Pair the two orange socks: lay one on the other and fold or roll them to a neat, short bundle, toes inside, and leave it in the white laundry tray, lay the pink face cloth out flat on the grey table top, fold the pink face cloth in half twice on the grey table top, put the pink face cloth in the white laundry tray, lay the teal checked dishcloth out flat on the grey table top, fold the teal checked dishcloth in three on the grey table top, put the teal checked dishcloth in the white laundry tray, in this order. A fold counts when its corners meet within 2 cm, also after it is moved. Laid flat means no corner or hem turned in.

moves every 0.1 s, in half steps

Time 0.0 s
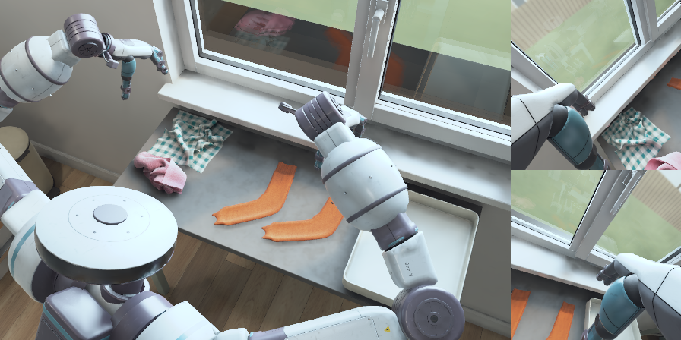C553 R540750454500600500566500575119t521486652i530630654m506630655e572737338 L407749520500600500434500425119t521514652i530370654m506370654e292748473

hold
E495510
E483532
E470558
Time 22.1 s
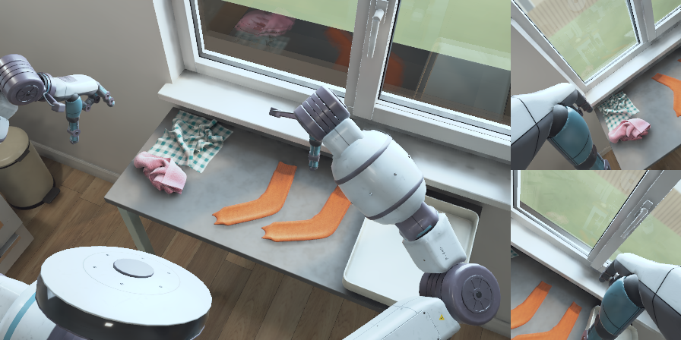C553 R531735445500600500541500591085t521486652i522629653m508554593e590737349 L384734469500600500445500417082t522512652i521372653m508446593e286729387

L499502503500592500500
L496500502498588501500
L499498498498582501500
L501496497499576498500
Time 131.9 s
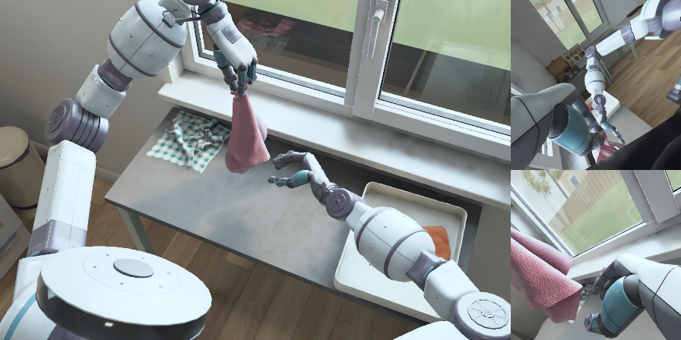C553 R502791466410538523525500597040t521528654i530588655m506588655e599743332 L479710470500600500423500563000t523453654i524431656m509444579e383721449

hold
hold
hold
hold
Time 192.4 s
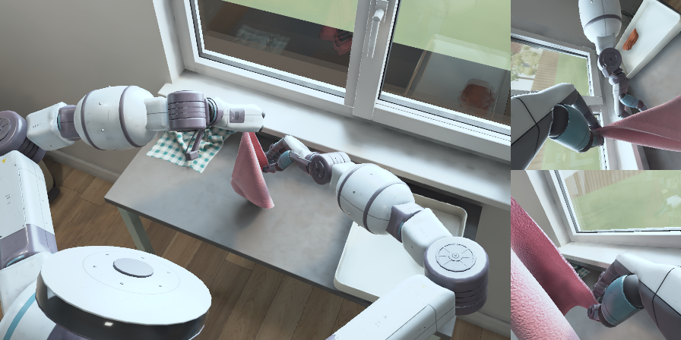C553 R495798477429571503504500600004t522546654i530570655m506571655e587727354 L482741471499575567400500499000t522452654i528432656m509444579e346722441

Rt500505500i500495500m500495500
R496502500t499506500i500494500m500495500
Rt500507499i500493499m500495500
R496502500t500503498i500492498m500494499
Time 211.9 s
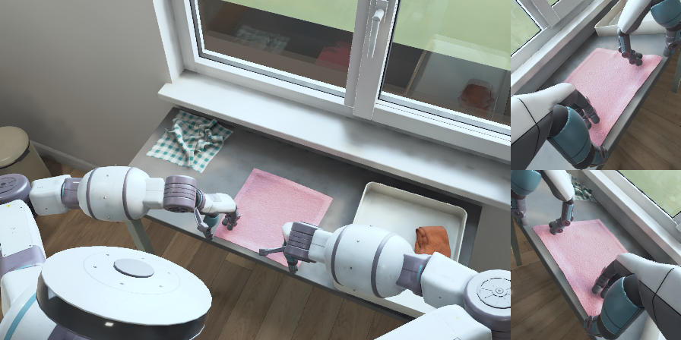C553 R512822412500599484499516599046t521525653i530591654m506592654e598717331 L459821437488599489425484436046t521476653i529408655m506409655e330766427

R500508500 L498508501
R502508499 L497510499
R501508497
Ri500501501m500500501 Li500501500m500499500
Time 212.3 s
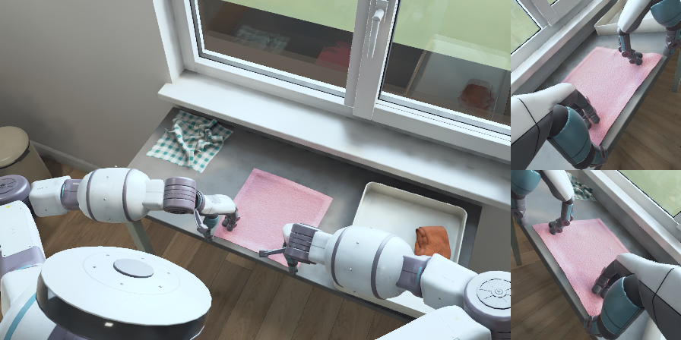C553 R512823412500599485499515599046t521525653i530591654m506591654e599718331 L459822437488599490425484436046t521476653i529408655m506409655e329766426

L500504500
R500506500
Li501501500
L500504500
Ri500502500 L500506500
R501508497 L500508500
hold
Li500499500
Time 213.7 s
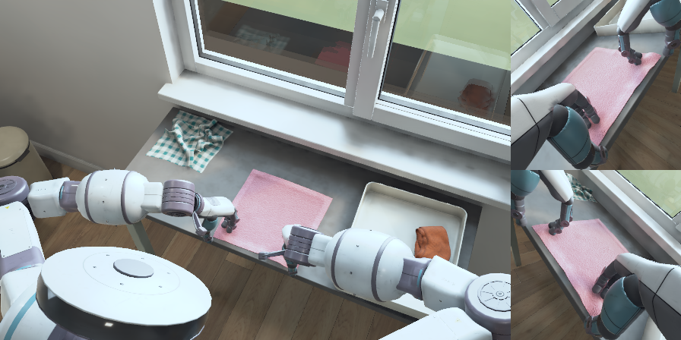C553 R511823410500599486499514599047t521525653i529593655m506591655e599719330 L458823435489599490425485435047t521476654i530409654m506409654e329767426

R485508458 L483508457m501498501
R485508456 L481506454
R488506464i501499500 L482506460
R492506473 L488506473i499500500
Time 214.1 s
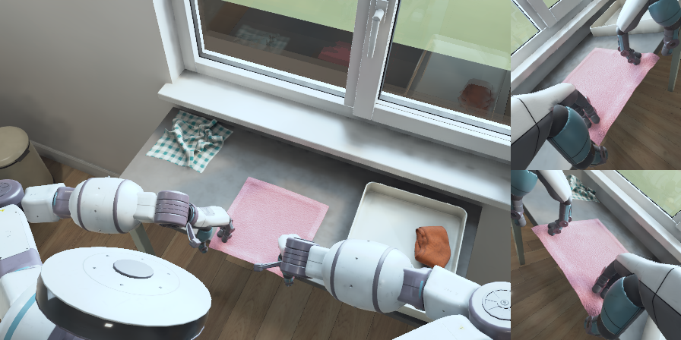C553 R508823403500599486499514599047t521524653i530593655m506591655e600721327 L455823427489599491425486435047t521476654i530408655m506407655e326767424

Ri501498500 Lm499500500
Ri500498500 L498506496
hold
Lm500501501
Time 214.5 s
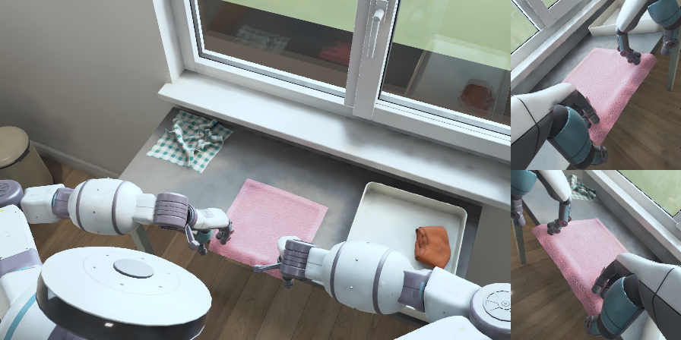C553 R508823402500599485499515599047t521524653i530592655m506591655e601721327 L454823426489599490425485436047t521476654i529409654m506408655e325767423

hold
Ri500499500 Li501501501
hold
R499498498500498500500 L498498501500502500500
R499482498504496500500 L497484499503504497500
R498476495513492500500m501500499 L498478495508508490500
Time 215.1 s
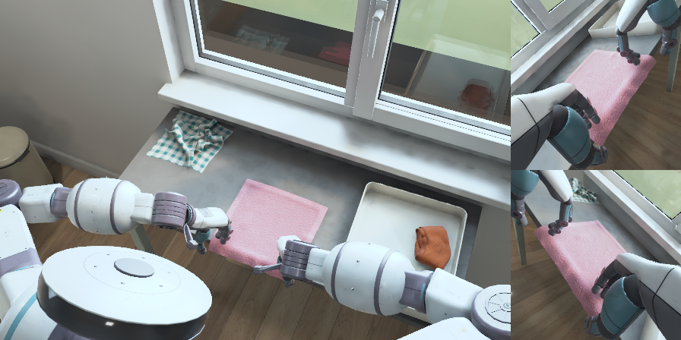C553 R508821402500599488497512599046t521524653i530591655m506591655e601721325 L454821426491599492423488437046t521476654i530409655m506409655e324767423

R494484492523488503500 L499484489512512479500i500500499m500500499
R489498485531484506500m500500499e519538441 L499496483516516473500
R487506486536482506500m499500501e522548433 L499504483519518469500
R487512486536482506500m499500501e519560430 L499508483518516468500i500499500
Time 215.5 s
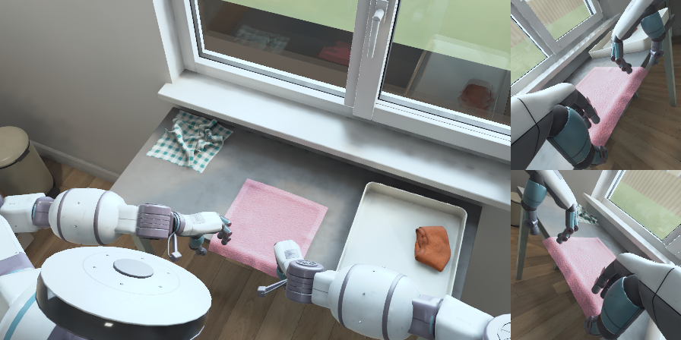C553 R506820400497600509486490599046t521524653i530591655m506591654e605727315 L455820424509600504417509446046t521476654i530409654m506409654e314765415

R488516488536486508500e516574425 L499512483517514466500
R491516489539490509500e513576422 L498514486519510465500
R494516487541496508500 L497514488519504465500
R497516488539500509500 L495514489519500465500
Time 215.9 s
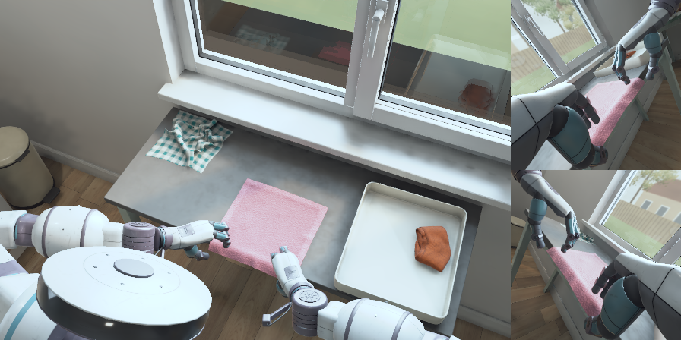C553 R503822399491593535481464591046t521524653i530591655m506591655e607741300 L456822422532593516419536453046t521476654i530409655m506409654e304764405

R499516492537504509500 L494514492517494466500
R500516496535508508500 L496516495516492468500
R501518497533512509500 L497516497515488469500e484538455
R501518497533512509500 L497516499515486469500
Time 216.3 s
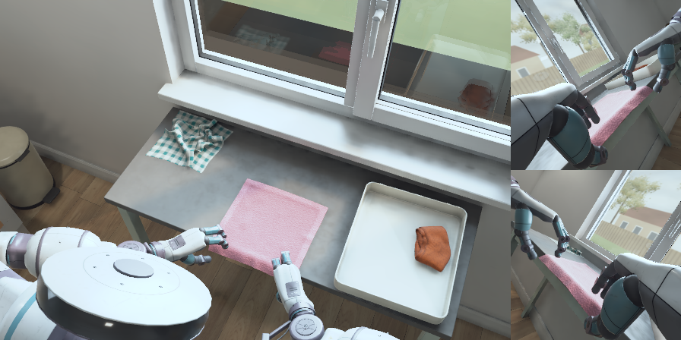C553 R503825399488582556489443581046t521524653i530591655m506591655e606755290 L456824421550582528432557454046t521476654i530409655m506409654e298770395

R502518499535516508500 L498518501516484468500
R504518498536518506500e481566502 L498520501517482470500
R503518501536522506500e480568518 L499520503517478470500
R502520504534524507500t500501500i500498500m500498500 L499518507517474470500t500498500i500501500m500501500
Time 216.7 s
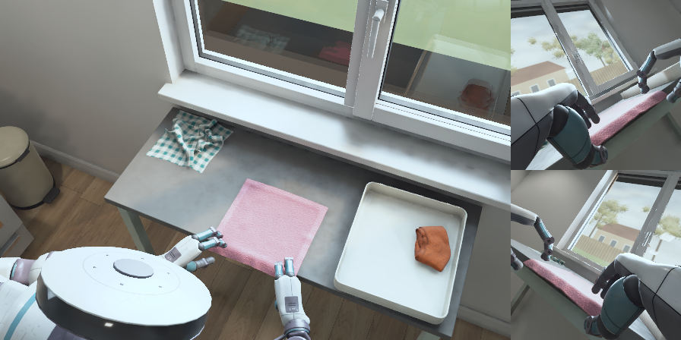C553 R504827400493566575502425566046t521524653i530591655m506591655e603768289 L456827422561566544452575454046t521476654i530409655m506409654e298782384

R501520508531526506500t500504500i500494500m500495500 L502518510518472472500t500495500i500504500m500504500e526588451
R505520511532528503500t500505500m500494500 L505518511519470474500t500494500i500505500m500505500e534590454
R507516516529528502500t500505500i500494500m500494500 L507514516518470476500t500495500i500505500m500505500
R507510521527528501500t500504500i500494500m500494500 L509510520517472479500t500495500i500505500m500505500
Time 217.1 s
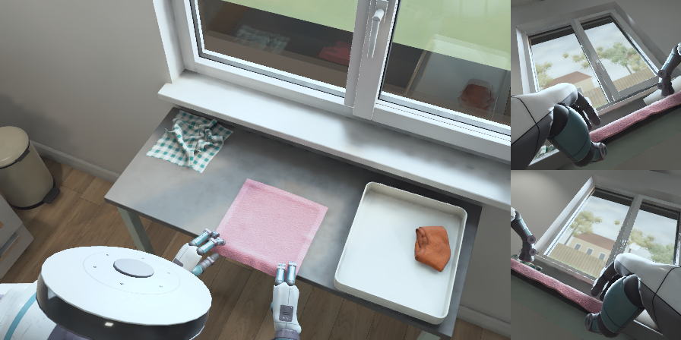C553 R506829403506549587515413548034t521529653i530584655m506584655e597783295 L457829425561549563474587457035t521470654i530414655m506414654e303800375

R506504517520520500500t500504500i500494500m500494500 L507504516511482486500t500495500i500505500m500505500
R501502508t500504500i500494500m500494500 L503500507506492493500t500495500i500505500m500505500
R500496500t500504500i500494500m500494500 L500496500t500495500i500505500m500505500
Rt500505500i500494500m500494500 L498496496t500495500i500505500m500505500
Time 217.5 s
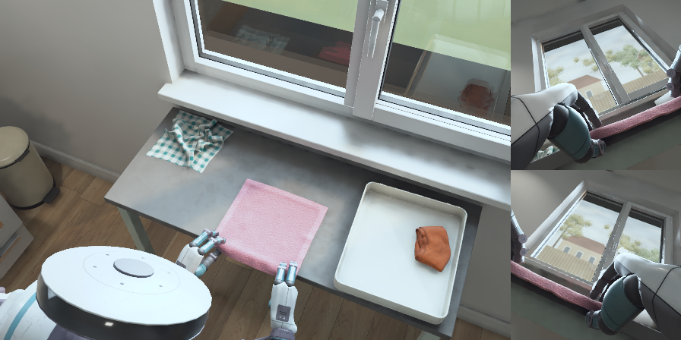C553 R506829404512543589517410541023t521534653i530576655m506578655e593789298 L458829427559543568481589460023t522464654i530421655m506420654e308807371

R499498498t500505500i500493500m500494500 L498496496t500495500i500505500m500505500
R499498498t500505500i500493499m500493499 L499496498t500495500i500505500m500505500
R499498498t500505500i500493499m500492499 L499496498t500495500i500505500m500505500
R499498498t500505500i500493499m500492499 L499496498t500495500i500505500m500505500
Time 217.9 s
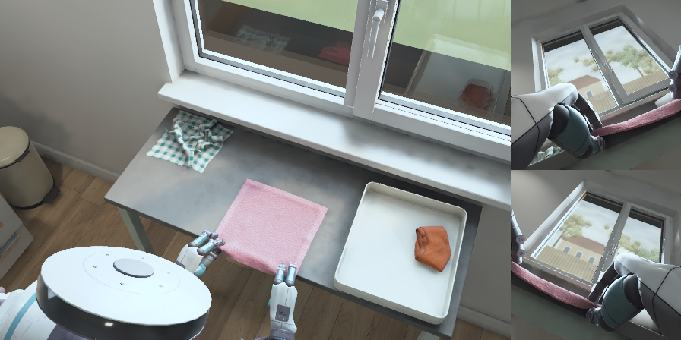C553 R506828404512543589517410541012t522539654i530570655m505573656e593789298 L457828426559543568481589460011t522458654i530427655m506426655e307806371

R499498498t500505500i500494500m501498499 Lt500494500i500505500m500505500
R498498496t500506499i500493499 L499498498t500494500i500506500m500505500
Rt500506500i500492499 L499496498t499494500i500506500m500506500
R499498498t500506500i499496499m500499499 L499496498t499493499i500507499m500507499
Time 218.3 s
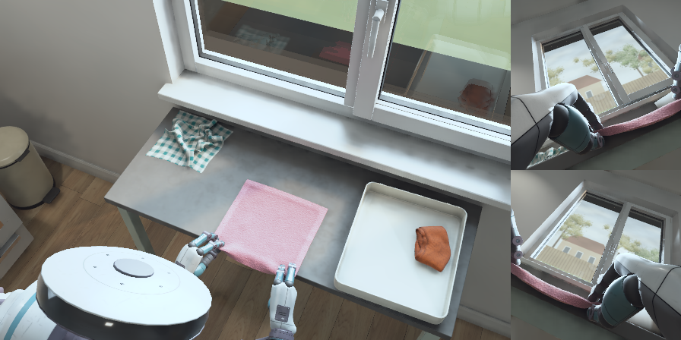C553 R506827403512543589517410541006t522543654i531567656m506572655e593789298 L457827426559543568481589460003t521454655i530431656m506430656e307806371

R499498498t500506500 L499496498i500508499m500508499
R499498498t500509499 L499498498t500493498i500505499m500504498
R499498498t500507499 L499498498t501486496i499508497m500506497
R499496498t500508497i500491497m500498499 L499496498t502480494i499512495m501508496
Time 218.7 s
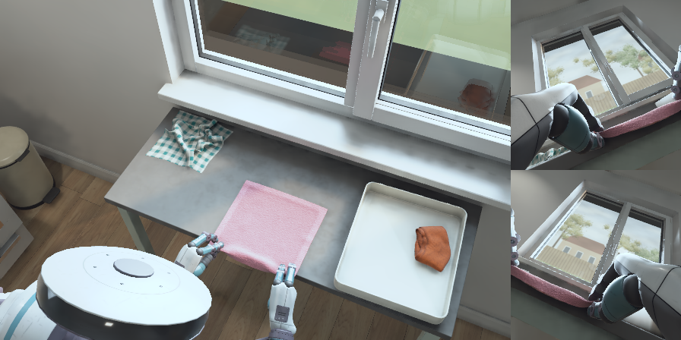C553 R505827403512543589517411541003t521547654i530569656m506572655e593789297 L457826425559543568481589460001t521455655i530435655m505432656e307806371

R499496498t501513496i500486496m500495499 L498496496t502477493i499511495m501508496
R499496498t501518494i499483494m500494498 L498496496
Lt502477493
hold
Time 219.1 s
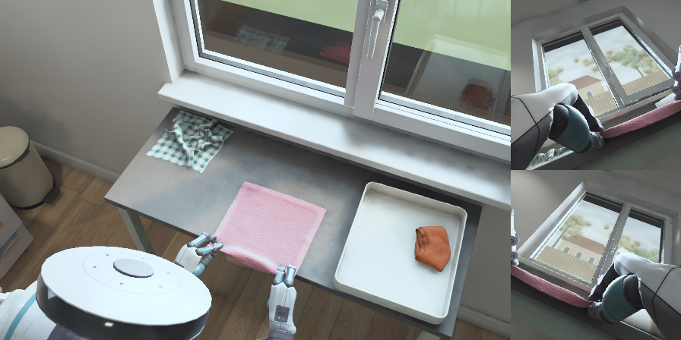C553 R505826403512543589517410541001t521547654i530568656m506568654e593789297 L457826425559543568481589459000t521455655i530436655m506434655e306805371

hold
R502480505490500507500e510480502 L503480507491498504500
R506460513482500513500e519464502 L507460515479498507500
R513444525474500516500e525448502 L512446525470500511500
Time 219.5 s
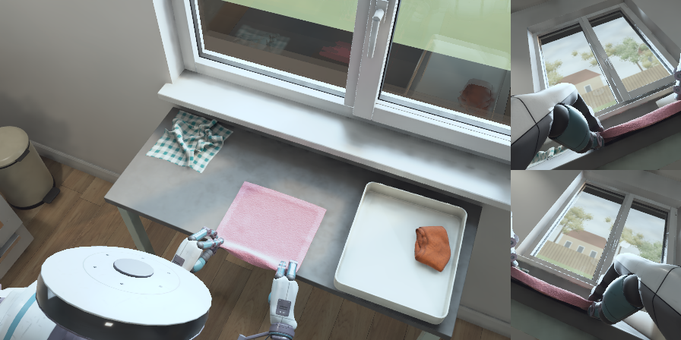C553 R506821404510551585522415548001t521547654i529568656m506568654e595785298 L458821427557552564479585451000t521455655i530436655m506434655e306804373

R519444537468498517500e527440505 L517446536466504511500
R524442548467498519500t502516495i500485495e531428510 L522442547464504512500
R527442554465496520500t502518494i500484495 L524446553464504512500
R527442556465496520500 L525446555462504513500
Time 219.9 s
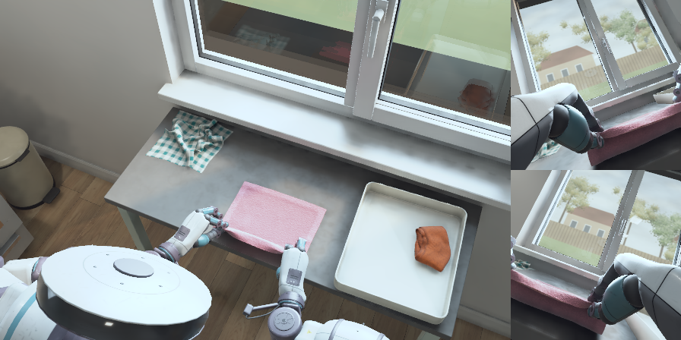C553 R511811414500570571531433567000t521546654i531566656m506567653e601772300 L462811436553570547471568433000t520455655i530436655m506435654e308797387

R527444554465496520500m500497499 L524448553462504513500e530448590
R528448553466498522500 L524452553462504513500e533446588
R529454555465498520500i498486495 L525458555462504513500e537450582
R528466556465498520500 L525470555462502513500e542460573
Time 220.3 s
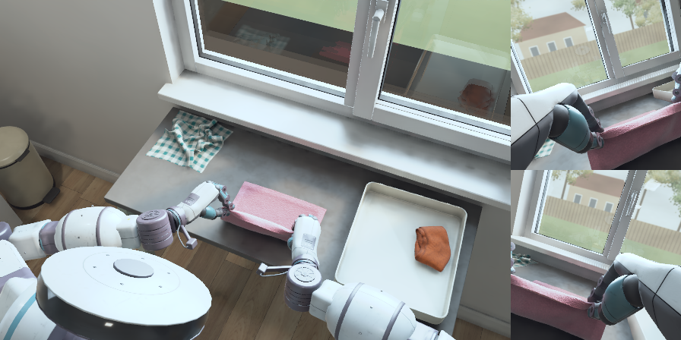C553 R516802424488584552537455581000t521545654i531565656m506566653e604757303 L467802446547584526464545418000t520455655i530437655m506435654e315787404

R525478555465498520500 L524482553462502513500
R526492552464498518500e502446534 L523496551461502516500
R525504550464498518500e500452538 L523506551461502516500
R525518550464500518500e496460544 L523516551463502515500
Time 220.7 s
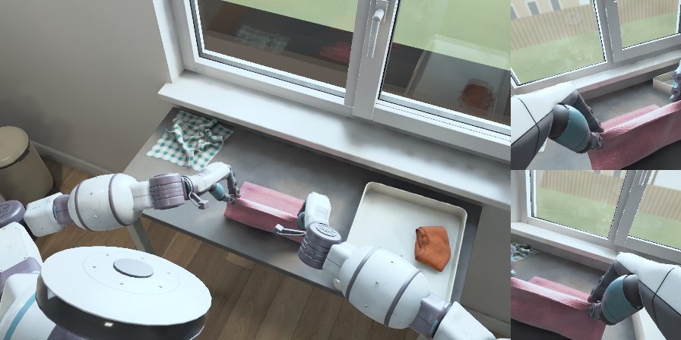C553 R520802434476592530541482590000t520545654i530565656m506566653e605746311 L471802456538592501460518410000t520456655i530437655m506435654e325781416

R525528550464500518500 L525528550463500515500
R526534552464500517500 L524534548464500517500
R526538552464500517500 L524538548464500517500
R523540551464500517500 L522538549465500516500
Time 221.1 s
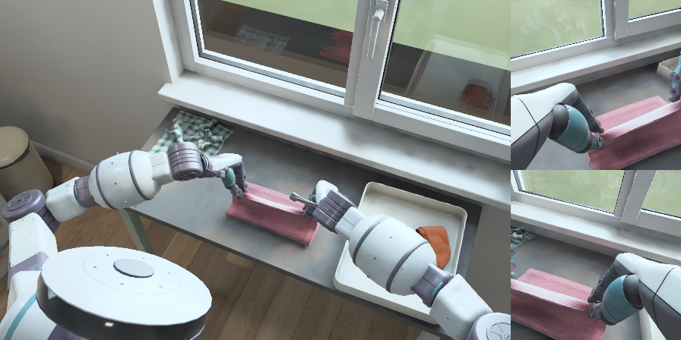C553 R525809443464593506541510591000t520545654i530564655m506566653e603741321 L475809464528593477459489409000t520456655i530438655m506435654e337782425

R522540549465500516500 L522540549465500516500
R522540547465500516500e475498566 L522542547466500518500
R523542545465500516500e472502568 L521544546466500518500
R521542541467500515500e470508564 L519542542468500517500
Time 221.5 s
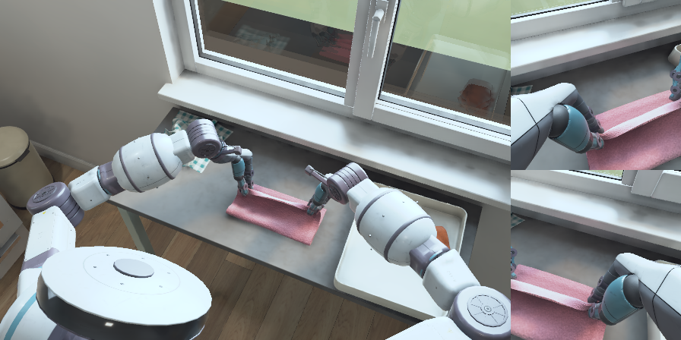C553 R529817452454587483538537585000t520545654i530564655m506566653e598741335 L479817473517587454462463415000t519456655i530438655m506435654e352783431

R516538535473500512500t503518495i499488496 L517536536473500512500
R509522520484500507500t502514496i499491497m500501500 L509524520484500507500
R503508507t502513496i499492497 L502510505
Lm500505498
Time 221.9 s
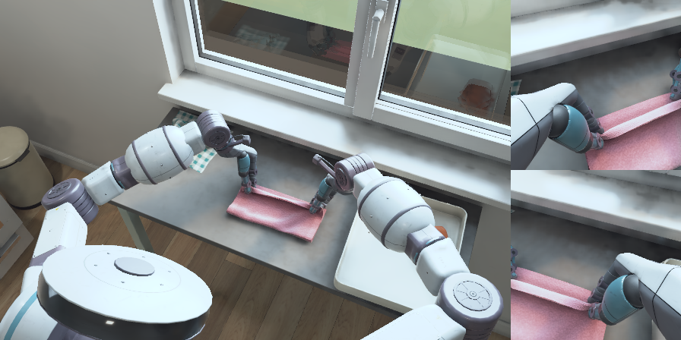C553 R530821455450582474536547580001t519544655i530564655m506567653e594744342 L481821476513582445464452420000t519456655i530438654m506435654e361783434

hold
L500500500
hold
L501502502
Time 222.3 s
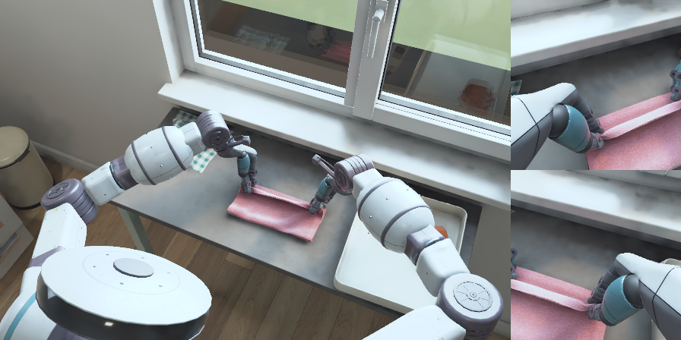C553 R530821455450583474536547581001t519543655i530563655m506567653e594744342 L481821476513583445464453420000t519456655i530438654m505436654e361783434

R500502500
L500500500
hold
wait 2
R501498502 L501498502i500507498
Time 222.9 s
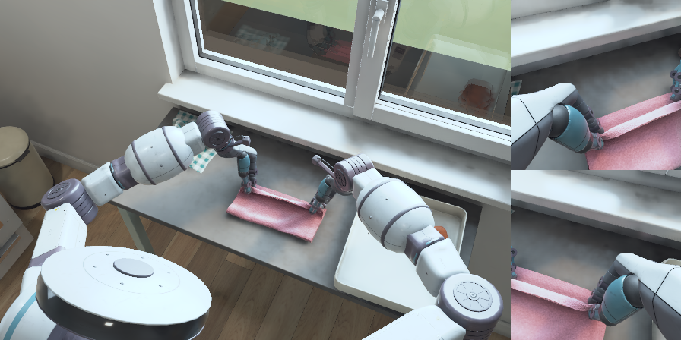C553 R530821455450583474536547581001t519543655i530563655m506567653e594744342 L481821476513583445464453420000t519456655i530438655m505436654e361783434

R501496502t503510497i500497499m500502501 Lt503481494i500504498m501501499
R501496502t502500498i500507500m500509501 L501496502t503496497i500491501m500491500
R501496502t502491499i500517501m500515501 L501496502t502509498i500481501m500483500
R501496502t502489499i499519499 Lt502512499i500480501m500483501
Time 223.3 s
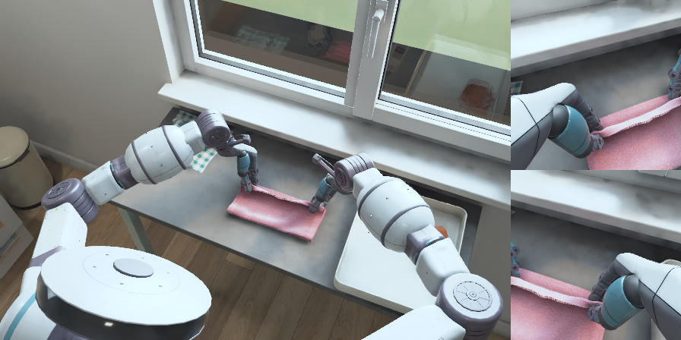C553 R530821456450583474536547581016t521539653i530573656m506578654e594744342 L481820477513583445464453420013t521459653i530427657m506424654e361782434

R501496502t501489500i499516499 L501498502t502513499i500482498m500489500
R501496502t500495500i500507499m500503500 L502498504t500506499i500492498m500494500
R502496504t500499500i500501500 L502496504t500501500i500498499m500495501
R502496505 L501494506m500496501
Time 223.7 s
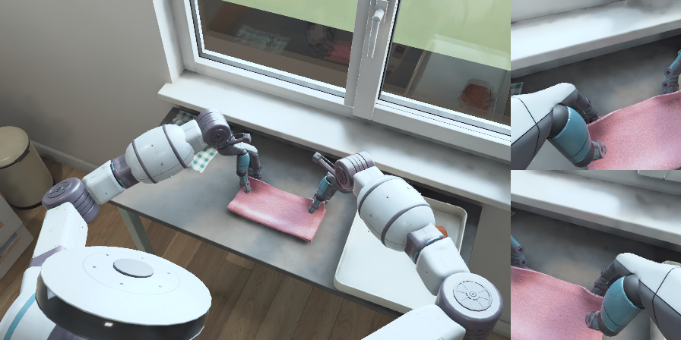C553 R531820456450583474536547581031t521532653i530584655m506583654e593743343 L481819477513583445464453420031t521468653i530416654m506416654e362782435

R508492507 L501492511m500497501
R517484514 L499486522
R529478520502500499500t500499500i500502500m500502500 L495478533504500498500m500501500
R534472513511500495500t500495500i500505500m500505500 L486470537513500494500
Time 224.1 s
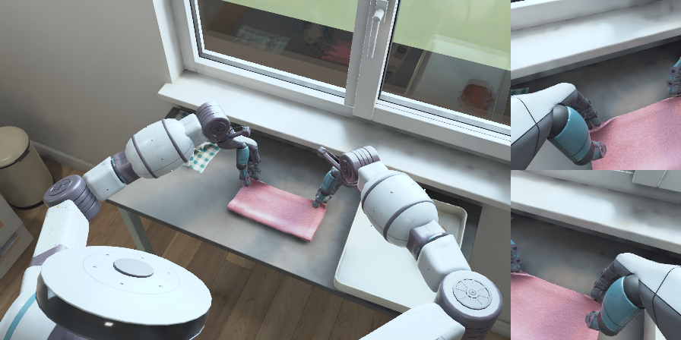C553 R535816459451583475536546581032t521532653i530584655m506584654e593743343 L481816482514584447463454419031t521468653i530416655m506415655e363781436

R538466502519500489500t500492500i500508500m500508500 L477466530520500491500m500502500
R537460490526500486500t500491500i500508500m500508500e529474447 L468462521528504489500
R531460481529498482500t500499500i501500500m501500500 L466462511532510488500t500502500i500499500m500499500e436486485
R522470475523496483500t500499500i500501500m500501500 L469472503531520490500t500505500i500495500m500495500
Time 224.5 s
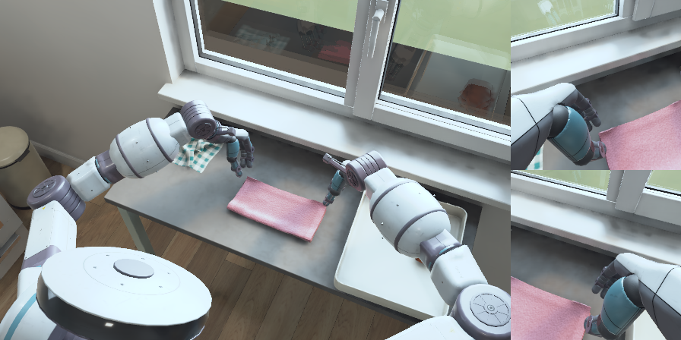C553 R542809458460591491539526588045t521525653i530590655m506591654e598738334 L475809487518591463456474414032t521468654i530416655m506416655e354778434

R513478475516494486500t500497500i500503500m500503500 L475480498524528496500t500508500i500492500m500493500
R507488473508494488500t500492500i500508500m500508500 L482490495519534498500i500494500m500494500
R505490472503492488500t500489500i500510500m500510500 L484494494516536501500
R499490470500492487500t500490500i500510500m500510500 L484494490512538503500
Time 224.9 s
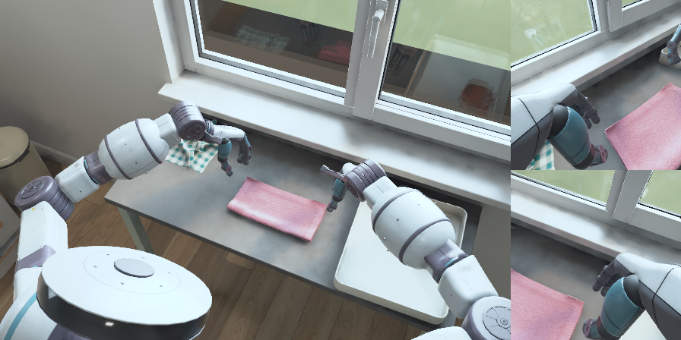C553 R544806452469595494537518591062t521517653i530599655m506600654e601736327 L471807486511596473437486424046t521475653i530409655m506409655e347776432

R497490469498492486500 L485496487511538506500
R495492469496492486500 L486496489511538506500
R493494470497490488500 L488498488511538506500
R496496471495490489500 L489500485511538506500
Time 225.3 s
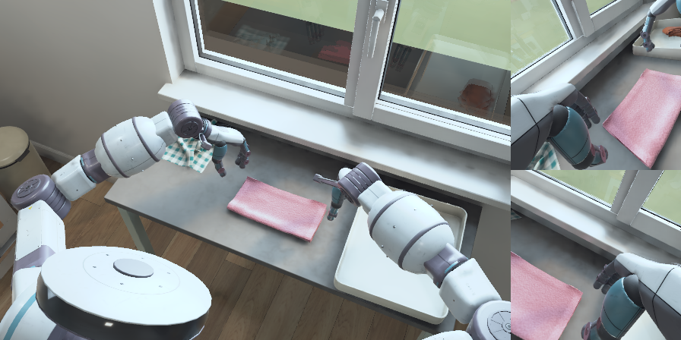C553 R543805446479597491533515593071t521512653i530604655m506604654e602734324 L467807484500598479419488443046t521475653i530409655m506409655e345775432

R494494472495492489500 L491500484510538507500
R494494472495492489500 L489500485510536507500
R494496472497492488500e502482495 L489500485510536507500e498486505
R494496472497492488500 L488500483510538507500
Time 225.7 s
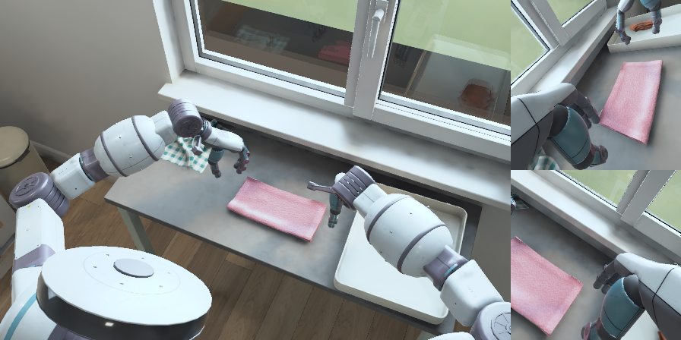C553 R543804440487598488529515594071t521512653i530604655m506604654e603732323 L465807481491599488407488465046t521475653i530409655m506409655e345773432

R493494470495492489500 L488498483510538507500
R493494470495492489500 L487500486510538507500
R495496474495492489500 L489500485510536507500
R497498484497494493500 L493500490506522504500
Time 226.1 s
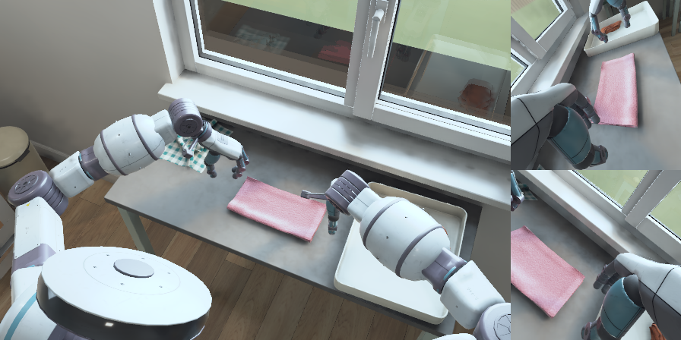C553 R542803434496599485525516596071t521512653i530604655m506604654e603729321 L462806479485599498402485489046t521475653i530409655m506409655e344771433

L498500496501508502500
hold
hold
L500500500
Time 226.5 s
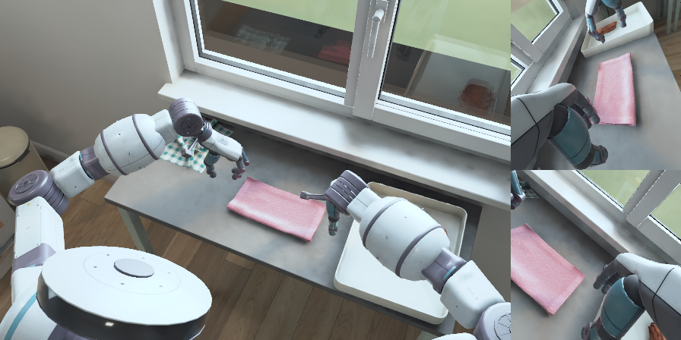C553 R542803434496599484525516596071t521512653i530604655m506604654e603729321 L462806479485599498402485490046t521475653i530409655m506409655e345771433

hold
R497498499 L497498499
L497498499
L499498498
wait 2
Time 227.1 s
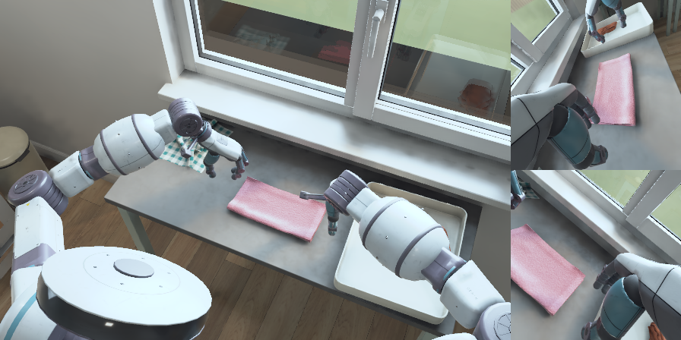C553 R542803434496599484525516596071t521512653i530604655m506604654e603729321 L462806478485599498402485490046t521475653i530409655m506409655e344771433

hold
R482504495500504500500 L504502489501512502500
R465508492500508500500 L508504479501524502500
R451512489500510500500 L511506471500534500500
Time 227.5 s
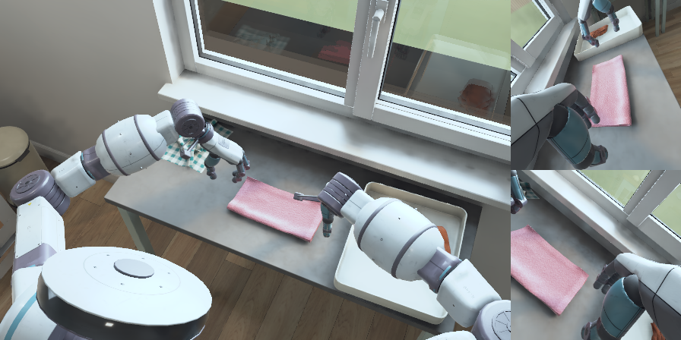C553 R537804433495599485528516595071t521512653i530604655m506604654e602730323 L463807476484599500401484501046t521475653i530409655m506409655e345771433

R449514488500510500500 L513506470500536500500
R448514486500510500500e489502529 L513508470500536500500
R448514486500512500500e488500532 L513506470500536500500
R443514486500512500500e486500537 L513508470500536500500
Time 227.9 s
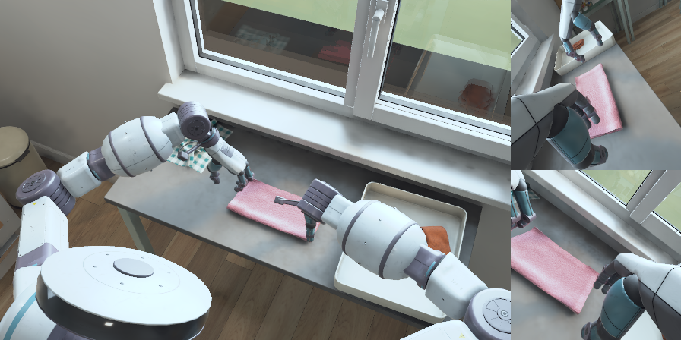C553 R527806430494599485536516592071t521512653i530604655m506604654e600730329 L465808470485599505405484526046t521475653i530409655m506409655e349772434

R441518487499512498500 L512512468500536500500
R444520488499512498500 L512514468500534500500
R451524489500510500500 L511516471498532501500
R465530490500508500500 L509526476498526501500
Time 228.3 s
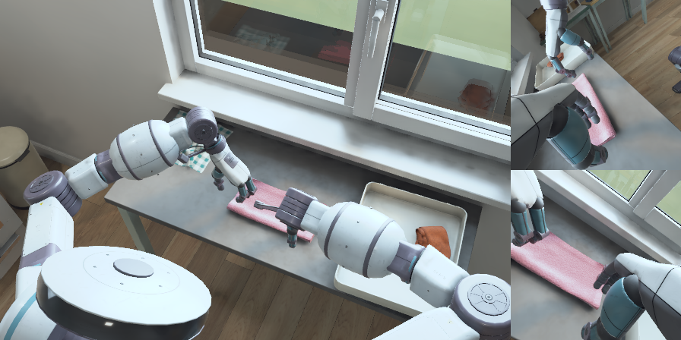C553 R516811428493599486543515589071t521512653i530604655m506604654e597733337 L467811464486599508414484548046t521475653i530409655m506409655e352775435

R479536492 L507532481500518500500
R491538495500502500500 L502538490500510500500e501508497
R496536495 L498536496
R497524493 L495522494
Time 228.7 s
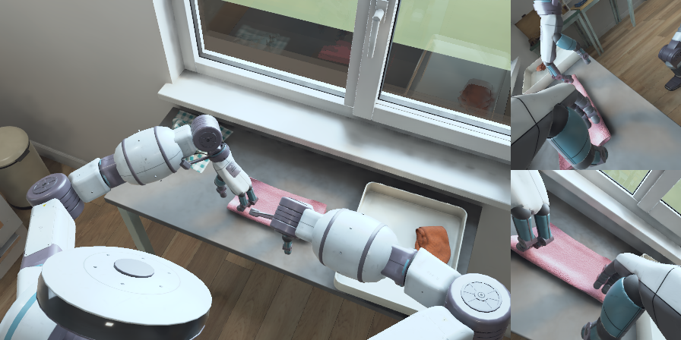C553 R514818426493599486544515588071t521512653i530604655m506604654e596737339 L468818462487599509417484553046t521475653i530409655m506409655e353777435

R495510489 L494508487
R494500487e501494497 L493498485
R494496487 L493496485
R498484495 L496486491
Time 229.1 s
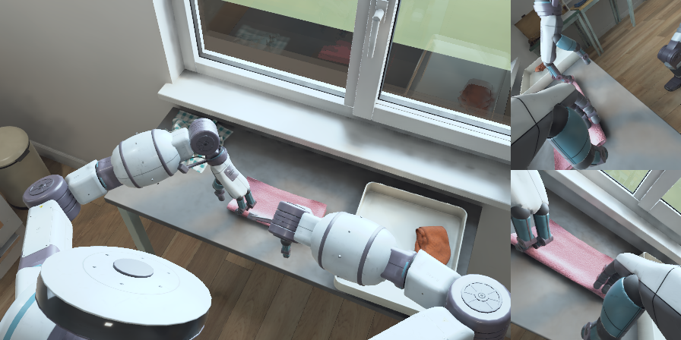C553 R513818424493599486544515589071t521512653i530604655m506604654e596737339 L467818459487599509417484553046t521475653i530409655m506409655e351777433

R500476500 L499476498
R502466505 L502466505
R502468504 L502468505
R501478502 L502480504
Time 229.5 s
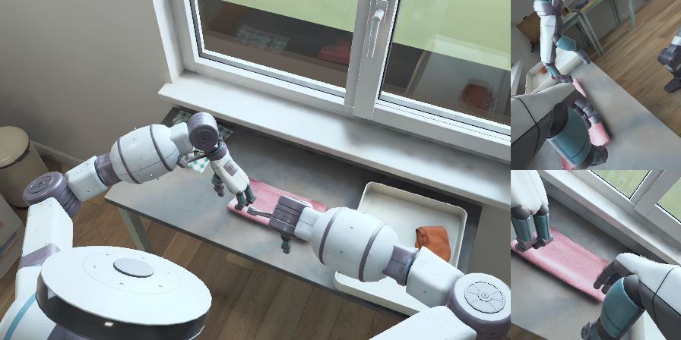C553 R513812425493599486544515589071t521512653i530604655m506604654e596735338 L467812460487599509417484553046t521475653i530409655m506409655e352775434

hold
L500500500
hold
R502500504 L501500502
R507502515 L508502514
